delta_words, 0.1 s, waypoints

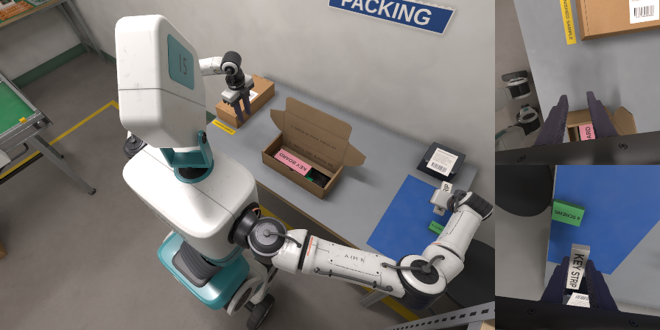R 587 890 420, 29 85 44, -84 0 55, 29. L -92 777 809, 6 100 7, 66 -9 75, 34. Base. Camera 976, -8 81 58, 99 10 0

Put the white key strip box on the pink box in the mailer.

R left 102 up 17 ccw 21 close 2 L down 1 cw 1 B500500500
